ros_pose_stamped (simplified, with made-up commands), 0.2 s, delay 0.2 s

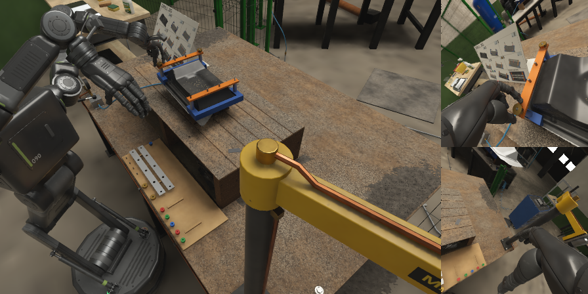R 429 71 639, 0 0 -100, 100 0 0, 96, tips 15 -12 123, 21 106 124, 4 106 125, -13 107 122, -28 104 102. L 151 659 396, 1 1 -100, 19 -98 -1, 5, tips -2 -33 125, 32 -62 126, 7 -44 75, -10 -41 67, -21 -40 60. Base. Camera 885 -399 1090, -27 63 -73, 94 33 -5
right_pose: {position: {x: 0.4293, y: 0.0709, z: 0.6391}, orientation: {x: 0.707, y: 0.707, z: -0.003, w: 0.000}}
right_gripper: {position: 0.0960}
right_thumb: {thumb_x: 0.0149, thumb_y: -0.0120, thumb_z: 0.1231}
right_index: {index_x: 0.0211, index_y: 0.1056, index_z: 0.1242}
right_middle: {middle_x: 0.0039, middle_y: 0.1063, middle_z: 0.1253}
right_ring: {ring_x: -0.0126, ring_y: 0.1067, ring_z: 0.1216}
right_little: {little_x: -0.0282, little_y: 0.1043, little_z: 0.1022}
left_pose: {position: {x: 0.1513, y: 0.6586, z: 0.3964}, orientation: {x: -0.995, y: -0.095, z: -0.004, w: 0.005}}
left_gripper: {position: 0.0054}
left_thumb: {thumb_x: -0.0019, thumb_y: -0.0325, thumb_z: 0.1249}
left_index: {index_x: 0.0318, index_y: -0.0617, index_z: 0.1263}
left_middle: {middle_x: 0.0068, middle_y: -0.0441, middle_z: 0.0750}
left_ring: {ring_x: -0.0096, ring_y: -0.0409, ring_z: 0.0666}
left_little: {little_x: -0.0215, little_y: -0.0397, little_z: 0.0598}
base: {forward: 0.0000, left: 0.0000, turn_left: 0.000}

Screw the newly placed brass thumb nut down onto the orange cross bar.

right_pose: {position: {x: 0.4294, y: 0.0709, z: 0.6391}, orientation: {x: 0.707, y: 0.707, z: -0.003, w: 0.000}}
left_pose: {position: {x: 0.1513, y: 0.6587, z: 0.3965}, orientation: {x: -0.995, y: -0.095, z: -0.004, w: 0.005}}
left_gripper: {position: 0.0173}
left_thumb: {thumb_x: 0.0172, thumb_y: -0.0252, thumb_z: 0.1243}
left_index: {index_x: 0.0149, index_y: -0.0688, index_z: 0.1264}
left_middle: {middle_x: 0.0068, middle_y: -0.0441, middle_z: 0.0746}
left_ring: {ring_x: -0.0096, ring_y: -0.0409, ring_z: 0.0662}
left_little: {little_x: -0.0213, little_y: -0.0397, little_z: 0.0595}
base: {forward: 0.0000, left: -0.0002, turn_left: 0.000}
